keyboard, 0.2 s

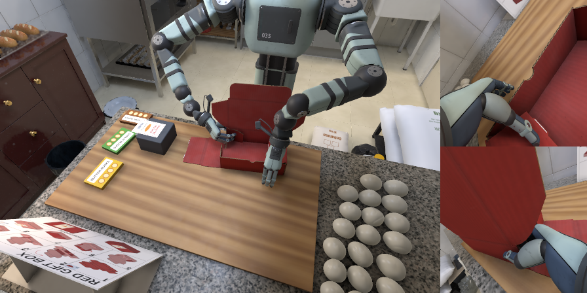R 37 706 700, 95 32 4, -1 15 -99, 2, tips 12 32 103, 17 46 103, 2 48 104, -10 47 102. L 154 716 522, 3 99 16, 32 -16 93, 81, tips 12 15 100, 18 -88 105, 3 -92 104, -11 -93 101. Base. Camera 1514, -2 75 67, 100 2 0

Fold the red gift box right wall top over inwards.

R> x2 L> d19 f2 w1 i1 q21 l3
